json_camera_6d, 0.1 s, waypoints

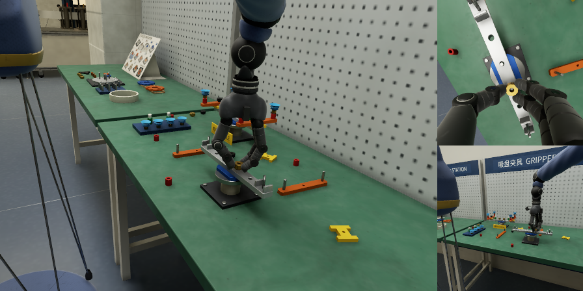R 48 39 806, -7 92 38, 99 2 11, 12, tips 0 -18 176, 15 18 178, -15 16 177. Base. Camera 446, 6 -92 -38
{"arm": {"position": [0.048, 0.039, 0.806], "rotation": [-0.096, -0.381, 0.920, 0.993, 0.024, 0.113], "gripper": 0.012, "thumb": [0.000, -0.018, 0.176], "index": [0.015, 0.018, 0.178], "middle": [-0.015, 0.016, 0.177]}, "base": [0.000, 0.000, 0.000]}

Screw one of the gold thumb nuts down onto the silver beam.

{"arm": {"position": [0.048, 0.039, 0.806], "rotation": [-0.031, -0.384, 0.923, 0.998, 0.044, 0.051], "gripper": 0.000, "thumb": [0.000, 0.000, 0.168], "index": [0.015, 0.003, 0.172], "middle": [-0.015, 0.005, 0.172]}, "base": [0.000, 0.000, 0.000]}
